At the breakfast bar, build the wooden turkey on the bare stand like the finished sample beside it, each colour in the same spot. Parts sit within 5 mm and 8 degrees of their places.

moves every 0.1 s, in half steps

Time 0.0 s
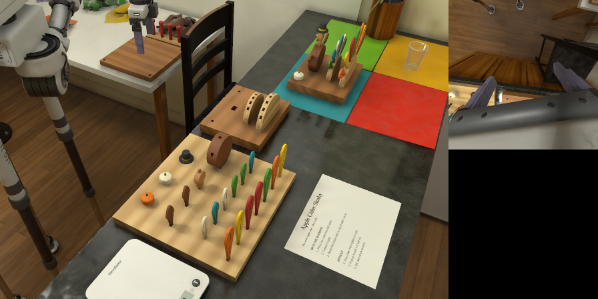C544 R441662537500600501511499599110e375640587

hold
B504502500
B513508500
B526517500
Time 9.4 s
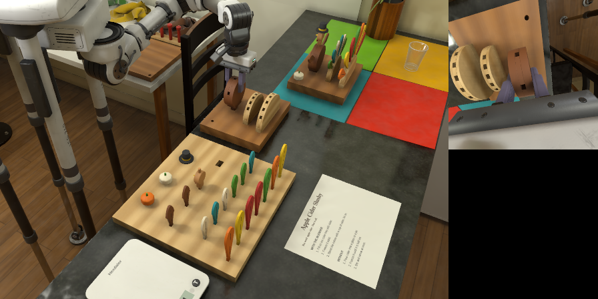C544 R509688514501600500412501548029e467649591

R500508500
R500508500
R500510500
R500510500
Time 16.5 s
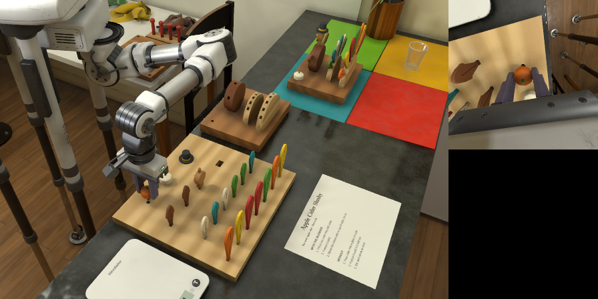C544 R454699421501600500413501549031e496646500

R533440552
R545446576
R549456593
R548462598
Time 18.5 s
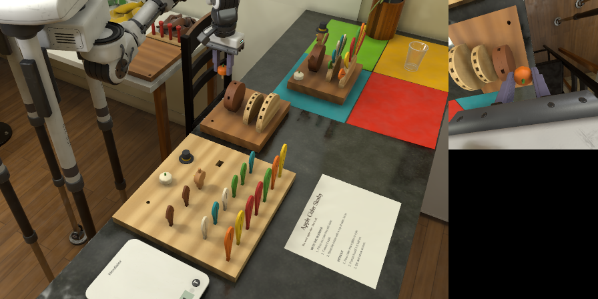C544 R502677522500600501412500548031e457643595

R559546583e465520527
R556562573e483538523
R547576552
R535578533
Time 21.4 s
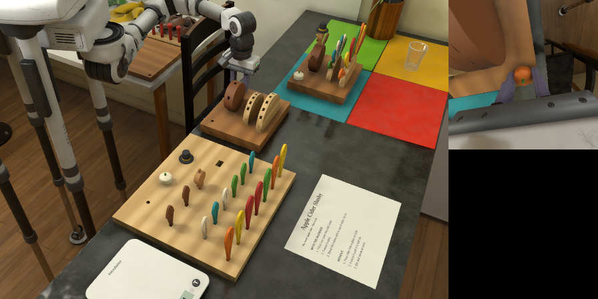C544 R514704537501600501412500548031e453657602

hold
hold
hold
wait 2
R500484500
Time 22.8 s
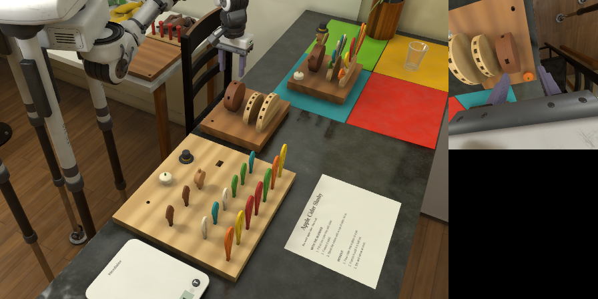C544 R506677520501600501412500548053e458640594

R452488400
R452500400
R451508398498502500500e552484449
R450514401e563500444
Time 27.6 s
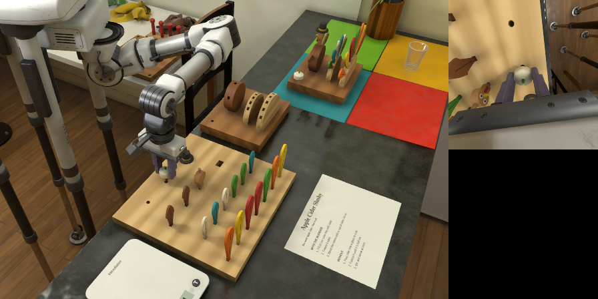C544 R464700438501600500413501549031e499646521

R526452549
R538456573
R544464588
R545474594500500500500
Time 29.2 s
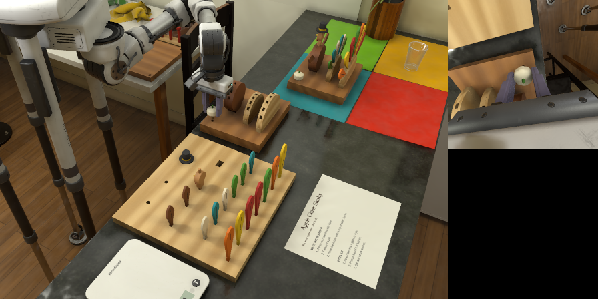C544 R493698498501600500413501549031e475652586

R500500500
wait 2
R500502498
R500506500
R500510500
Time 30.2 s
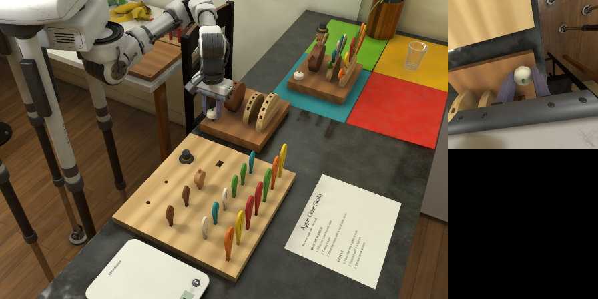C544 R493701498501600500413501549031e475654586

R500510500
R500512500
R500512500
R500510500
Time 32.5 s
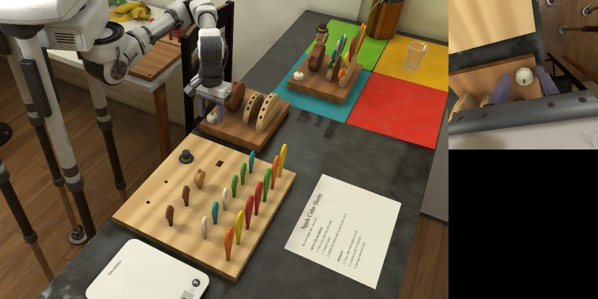C544 R491701495501600500413501549049e476654584

R477458429500500500476
R471458412
R469464405
R470470400501500498500
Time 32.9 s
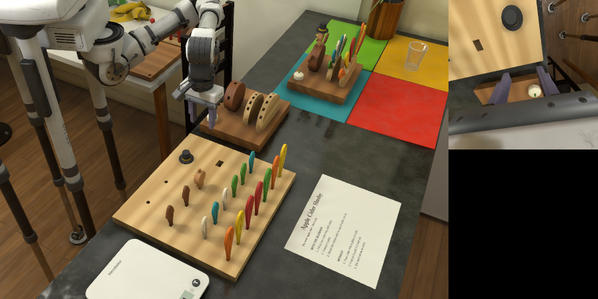C544 R485693476501600501413501549044e486645569

R472474400505500497500
R472478400511500493500e541466371
R475480401517500492500e539478361
R476484401518500490500e525474352
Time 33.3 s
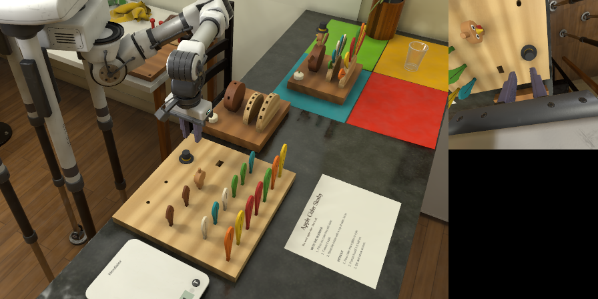C544 R479688456506599510413500549025e494637542

R478484400520500489500
R476486401522500487500
R478488400522500487500
R480490400522500487500
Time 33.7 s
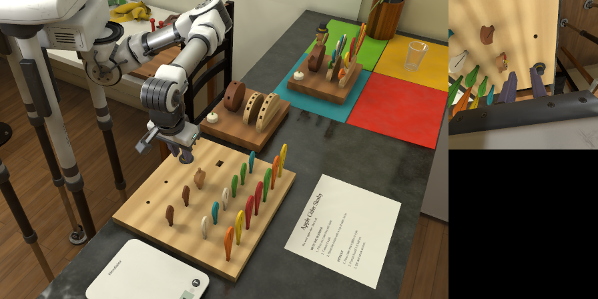C544 R474685435515596525412501548025e492630511

R482492399520500489500
R484496397518502490500
R484500399518502490500
R488504406515500492500e442514386
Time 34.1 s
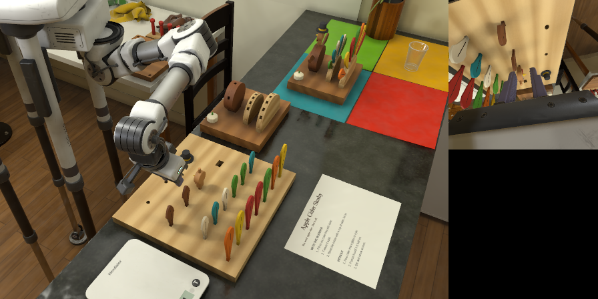C544 R471684414521590538412500548025e482631482

R491510418509500494500
R497514443
R499518469501502498500
R502514489
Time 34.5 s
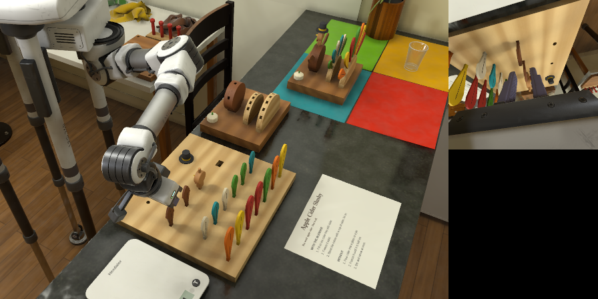C544 R469686403523588541412501548025e474635468

hold
hold
hold
R502512500
R502526500
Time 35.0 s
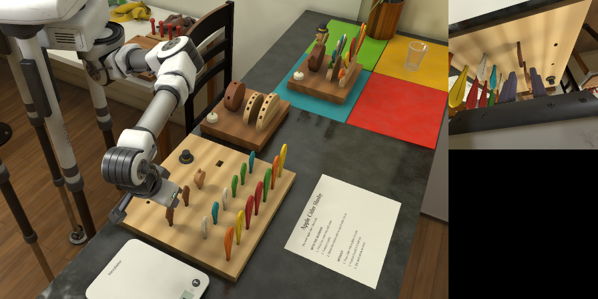C544 R470687403524588541413501549025e475635468

R502540500500500502500
R500546500
R500540500
R500530500
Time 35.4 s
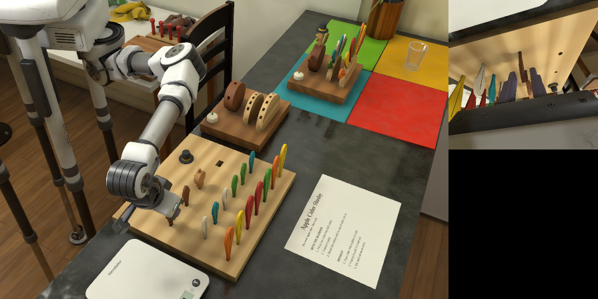C544 R470696403523588541413500549025e476639467

hold
hold
R500500500498500500500
R500500500498500500474
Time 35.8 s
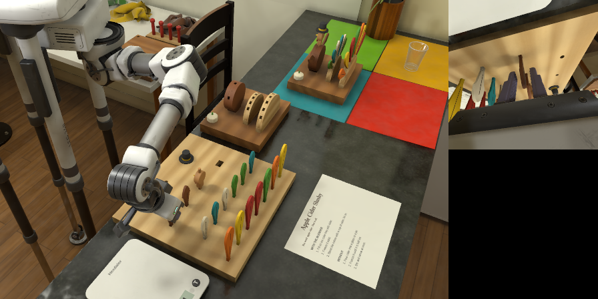C544 R470698403523589540413500549025e477640467

hold
hold
hold
hold
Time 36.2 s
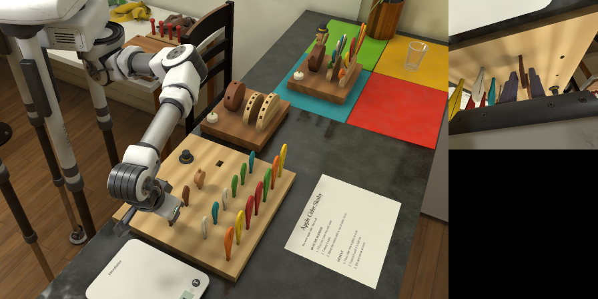C544 R470698403523589540413501549014e477640467

hold
hold
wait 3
R500486500
R500470502
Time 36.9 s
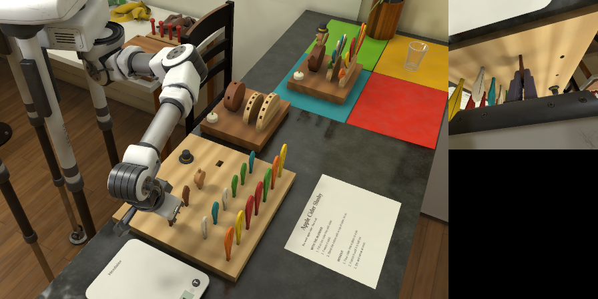C544 R470697403523589540413500549005e477640467

R499450513497500503500
R501438529493500504500
R503434555489500507500
R506438577486500510500
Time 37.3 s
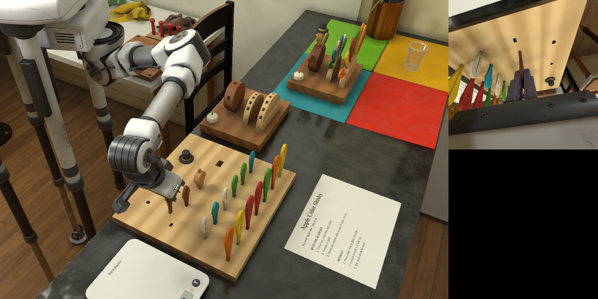C544 R470685409521591536413501549005e479632476

R510446592482498510500
R513454598480498511500e550486632
R518462601478500513500e549508638
R525468599477500516500e540514643
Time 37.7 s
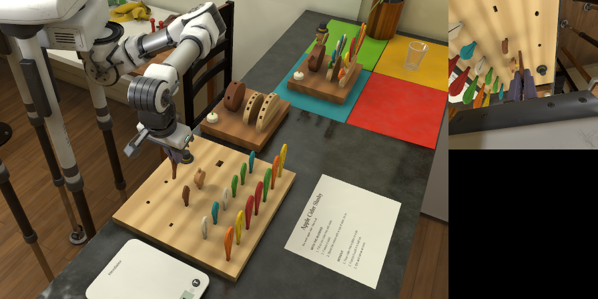C544 R473675429514597522413501549005e489628503

R528472600477500516500e527516648
R530474600475500514500e519526648
R534478599475500514500e512542647
R536482598475500516500e496542647
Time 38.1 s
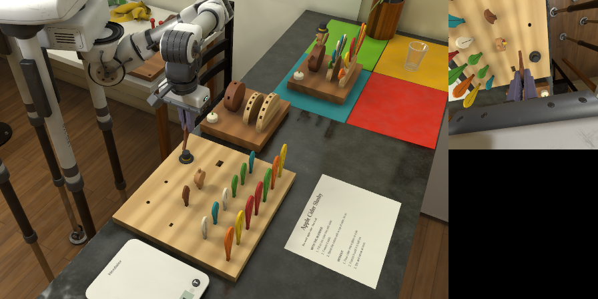C544 R480670449504600504413501549005e494633533

R538486598473500517500e484548641
R539488596473498515500
R541490595473500515500e470566624
R545494596475500516500e452548618
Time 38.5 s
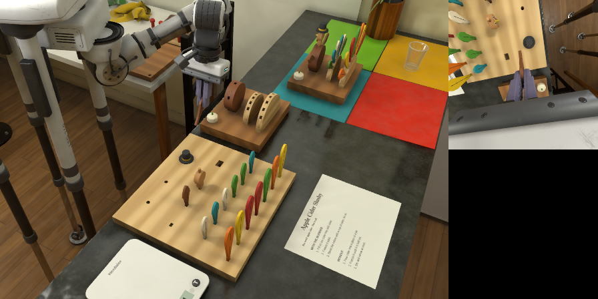C544 R488667469492598484413501549005e490645562

R545496596475500516500e442542610
R545498594475500514500e448556592
R547500594474500512500e456568574
R551504593477500514500e448548568
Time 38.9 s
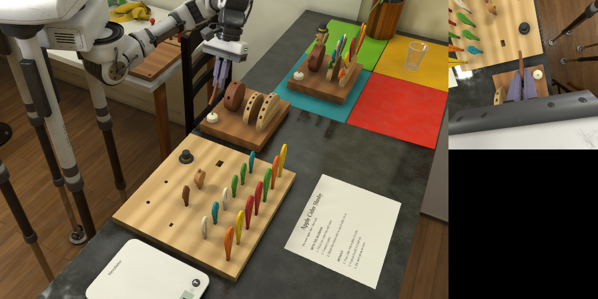C544 R498667489482592466413500549005e479657582

R551506593478500513500e448536558
R549508593478500511500e448522549
R551512595480500511500e456520539
R551514595484500510500e458506532
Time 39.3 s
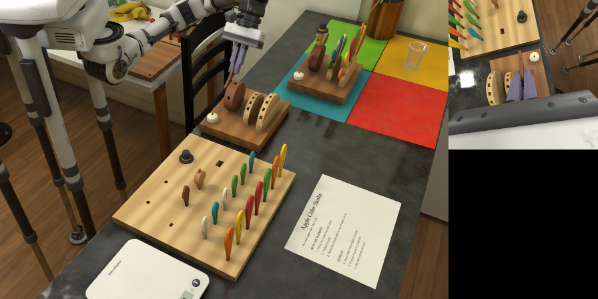C544 R509668509473584452413500549005e468663593

R551520595487500507500e463492525
R549522595493500504500e466482520
R547530594e474474512
R541538587500500500500e476472510
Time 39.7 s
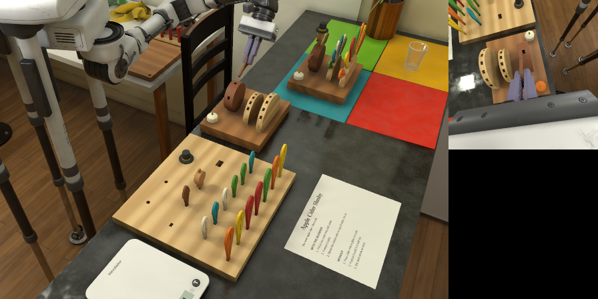C544 R520673529470579446413500549005e462660598

R525546564e478480509
R509546537e484498510
R496538509e488510509
R491526490
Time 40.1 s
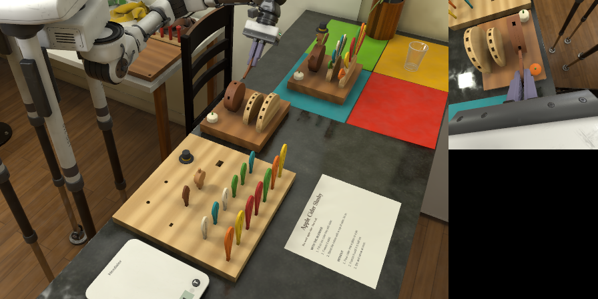C544 R523682538470579447413500549005e458659600

R493514487
hold
hold
hold
R500498498
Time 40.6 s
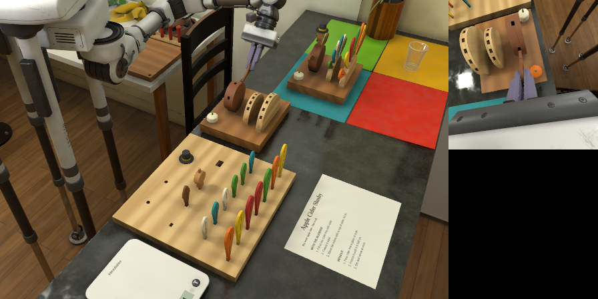C544 R522684536470579447413500549005e458660600

R499498494
R498500492
R496502493
R496504493
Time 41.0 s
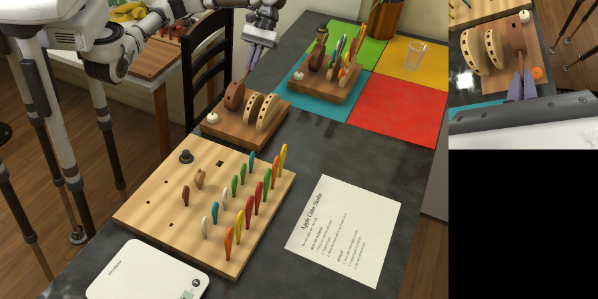C544 R521684535470579447413500549005e458660600

R496504493
R496504491
R494504491
R494504493
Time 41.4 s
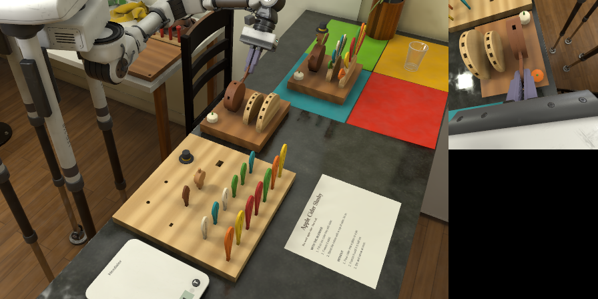C544 R520684533470579447413500549005e458660600

R496504493
R496504491
R496504491
R496504493
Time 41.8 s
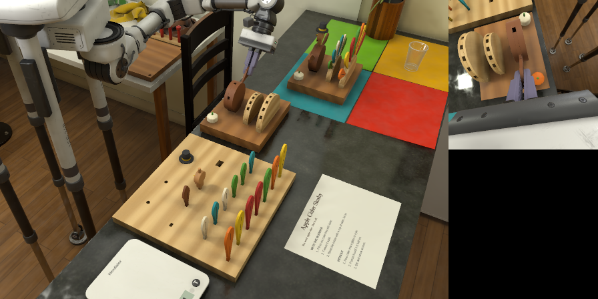C544 R519685531470579447413500549005e458661600

R496504493
R496504493
hold
hold
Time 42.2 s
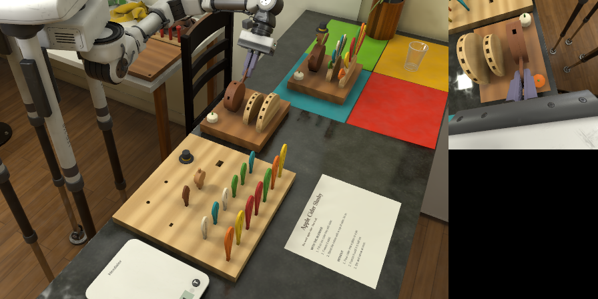C544 R519686530470579447413500549005e457661601

hold
R500500500500500500517
hold
hold
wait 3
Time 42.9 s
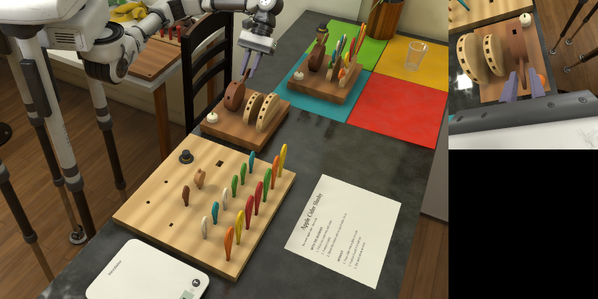C544 R519686530470579447413500549022e457661601

hold
hold
R500486502
R500470498
R493454469
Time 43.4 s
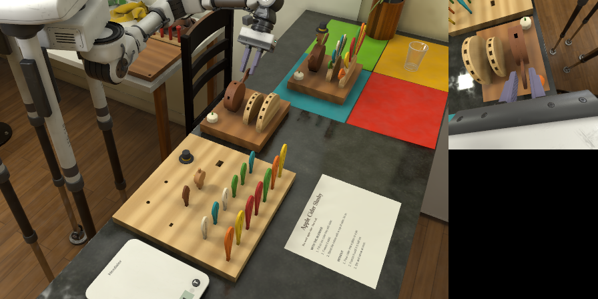C544 R519682530470579447413500549022e458660600

R483448436500500500504e515462484
R478454409e522462478
R479466396503500497500e528462473
R484480391511500493500e538456462
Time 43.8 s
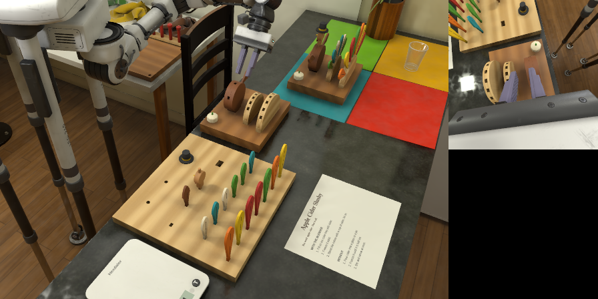C544 R514674510471581449413500549026e462652596

R489488392520500489500e540440451
R491496393527500485500e543434440
R491502393531500482500e559456428
R494506397533500482500e571480419
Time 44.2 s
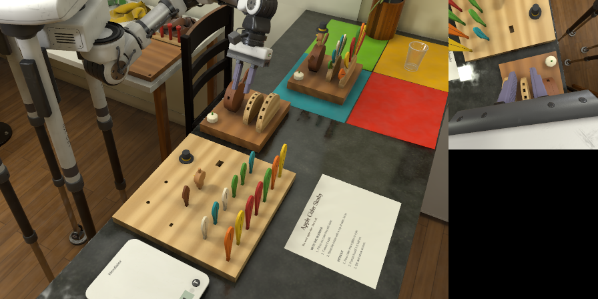C544 R512673488481592466413500549026e472641583

R497508402533500482500e575486408
R500508405534500480500e568480398
R498510406534500480500e564484388
R498512406534498480500e551474379
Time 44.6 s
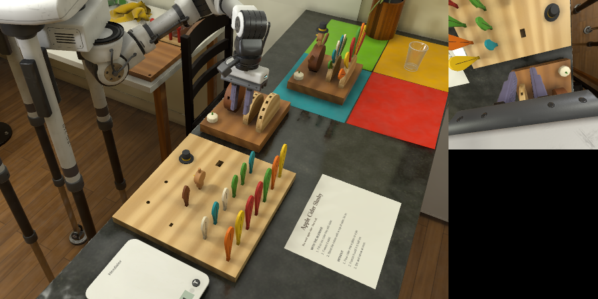C544 R511675468494599490413500549026e487637562

R500514405535498482500e545476368
R497514402535500482500e536482358
R496516396533502482500e524484350
R495516392529500483500e509484348
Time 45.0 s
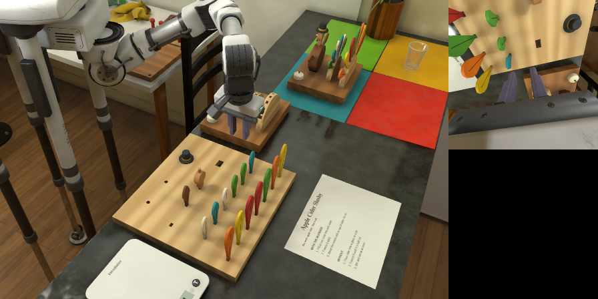C544 R510678447508599514413500549026e494633532

R493516393525500484500
R491522399516500490500
R489526412507502494500
R493530444
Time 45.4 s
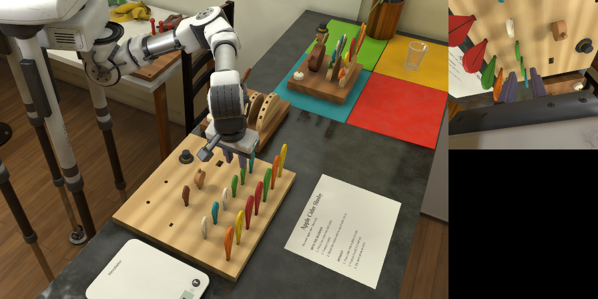C544 R508682427514596524413501549026e493633505

R496526474500500500500
R498516492
R500508498
R500502500
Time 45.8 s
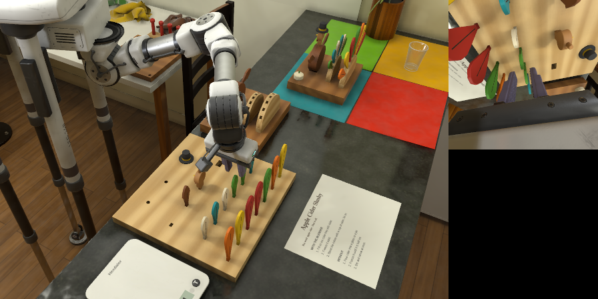C544 R508685425514596524412500548026e493635501

hold
R500500500
R500512500
R500526500
R500538500
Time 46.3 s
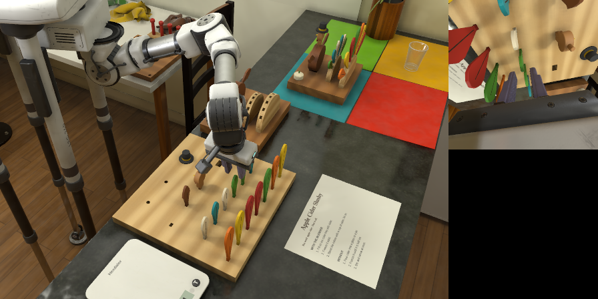C544 R508688425514596524413500549026e493637502

R500544500
R500540502
R500528502
R500514500
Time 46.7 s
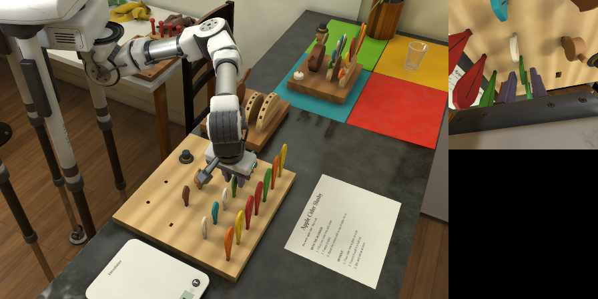C544 R508696426514596524413500548026e495640502

hold
hold
R500500500500500498474
hold
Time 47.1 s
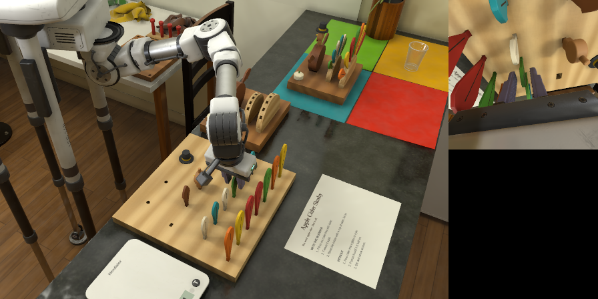C544 R508696425514596524413501548026e495640502

hold
hold
hold
hold
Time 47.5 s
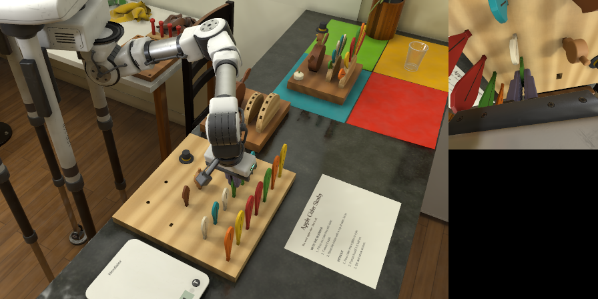C544 R508696425514596524413501548005e495640502

hold
hold
R500486500
R500470502
R497456513497502503500
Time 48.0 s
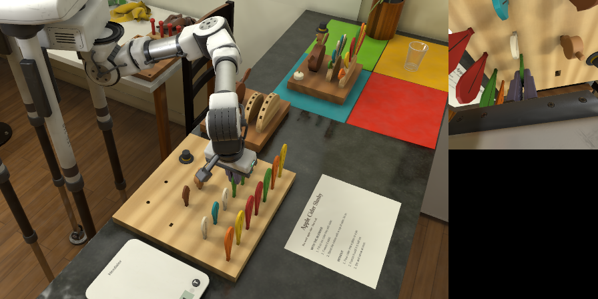C544 R508692426514596523413501549005e494639502

R493450530495500503500
R491452560489500507500
R492456586486500510500
R499462601480500511500
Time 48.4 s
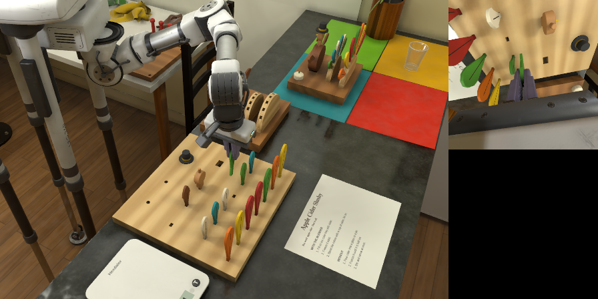C544 R506683440510598515413501549005e495634517

R506468601478500513500
R514472602478500513500
R520474600477500514500
R524476599475500514500
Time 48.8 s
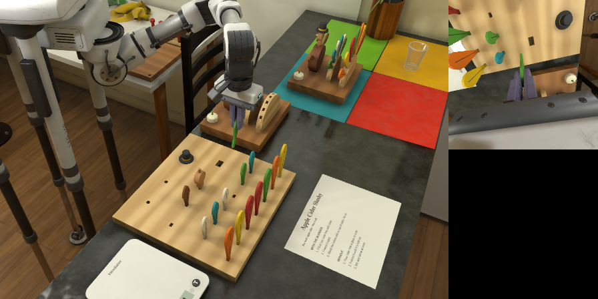C544 R510677461501600498413501549005e493636545

R529478598475500516500
R533480597475500516500
R537482596475500514500
R539484596475500514500
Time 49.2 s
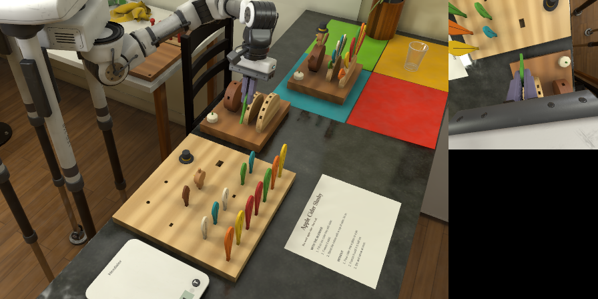C544 R517673481490597479413501549005e487646567

R541486595477500514500
R543490595477500514500e462524558
R545494594477500514500e464518550
R545498594478500511500e468512540
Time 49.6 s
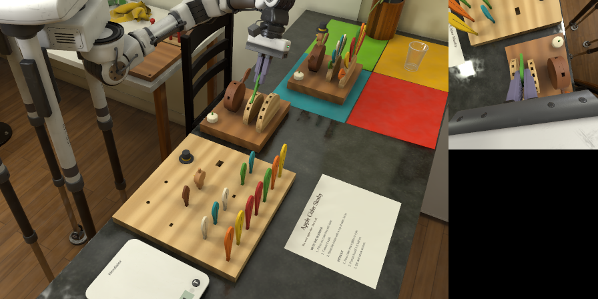C544 R527670501480591463413501549005e480653580

R545506594480500511500e471510534
R543514597482500510500e474514529
R539522596485500508500e477508524
R529534586491500504500e480508521
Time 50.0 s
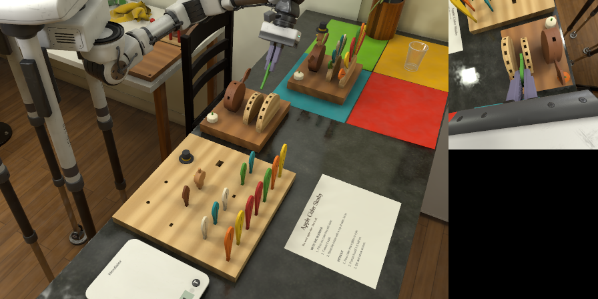C544 R536674520474584452413501549005e475656586

R516542568e484512518
R502540536
R496530509
R495516497
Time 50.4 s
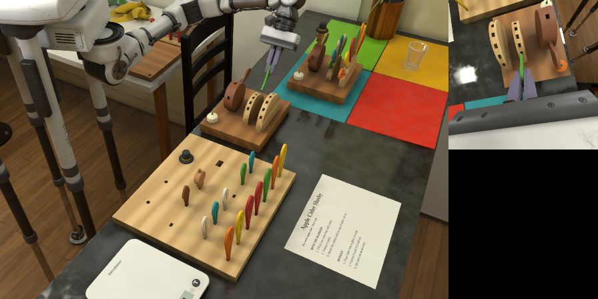C544 R536681527474583451413501549005e472659590

hold
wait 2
R500502498
R498504499
R497506497
